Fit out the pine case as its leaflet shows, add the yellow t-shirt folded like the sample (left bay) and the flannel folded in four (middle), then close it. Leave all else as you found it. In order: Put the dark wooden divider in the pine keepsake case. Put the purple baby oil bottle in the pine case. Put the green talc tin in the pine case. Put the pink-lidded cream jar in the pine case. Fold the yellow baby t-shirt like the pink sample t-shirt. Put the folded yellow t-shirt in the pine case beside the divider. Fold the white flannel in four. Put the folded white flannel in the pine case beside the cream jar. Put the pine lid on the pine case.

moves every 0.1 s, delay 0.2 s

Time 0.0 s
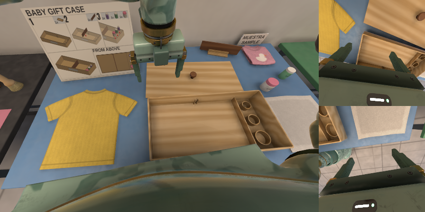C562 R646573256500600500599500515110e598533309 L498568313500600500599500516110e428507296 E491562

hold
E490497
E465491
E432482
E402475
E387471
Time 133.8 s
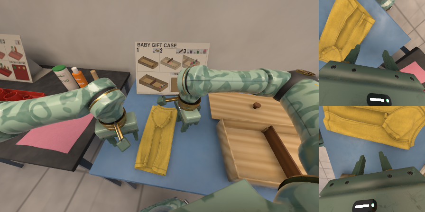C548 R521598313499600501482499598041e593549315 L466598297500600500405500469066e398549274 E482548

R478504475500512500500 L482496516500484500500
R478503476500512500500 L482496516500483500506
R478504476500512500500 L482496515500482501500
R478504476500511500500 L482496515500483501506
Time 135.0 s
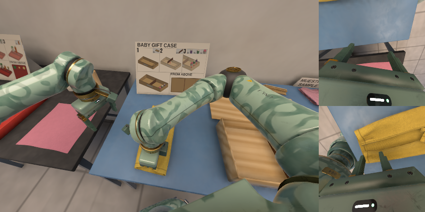C548 R493609285500600500523500597041e554553323 L442593318501600499454500411098e391547268 E482548

L497499502
L499499500500499500503
hold
R500500499
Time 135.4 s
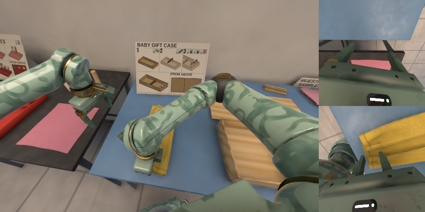C548 R490614283500600500523500597041e550557322 L439593320500600500464500407098e390547268 E482548

hold
hold
hold
R500501500
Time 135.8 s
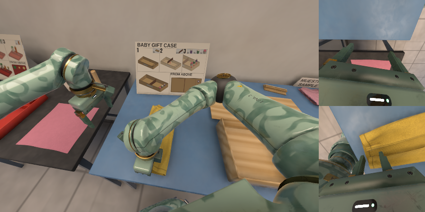C548 R490614283500600500523500597041e550557322 L439592320500600500464500407101e390547268 E482548

R500503501
R500506501e502508498
R500508501e502510497
R499509501e502510497
R499510501
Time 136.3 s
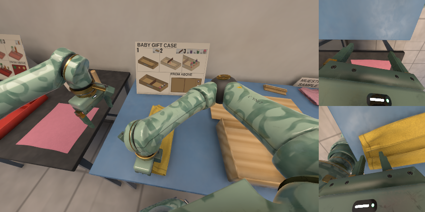C548 R490615283500600500523500597041e550559321 L439592320500600500464500407101e390547268 E482548

R499510501
R499508501
R499506501
R500504500
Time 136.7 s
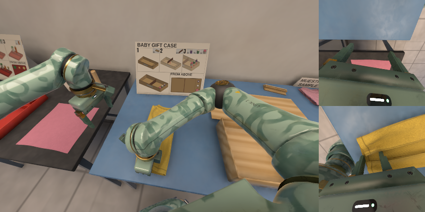C548 R489620284500600500523500597041e551563320 L439592320500600500464500407101e390547268 E482548

R500502500
R500502500
hold
hold
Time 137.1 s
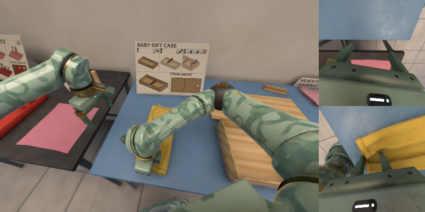C548 R489622284500600500523500597040e551564320 L439593321500600500464500407101e390547268 E482548

hold
R501502500500500500495
hold
R501502501499500500494
R501502502
R501502502500500499495
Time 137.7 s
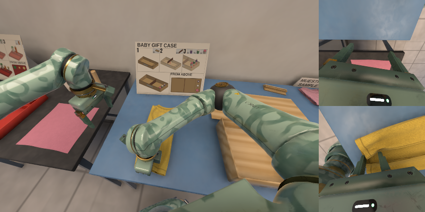C548 R489621285500600501523499597029e551564320 L439593321500600500464500407101e390547268 E482548

R501502503
R501502502500500500495
R501502502
R501502502500500500494
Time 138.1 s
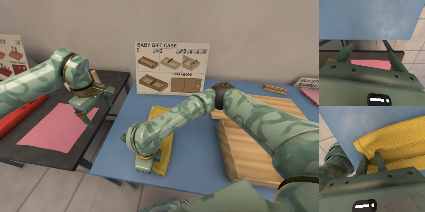C548 R489621286500600501523499597019e552564320 L439592321500600500464500407101e390547268 E482548

R502502503
R502502503500500499493
R501502503499500499493
R501502504
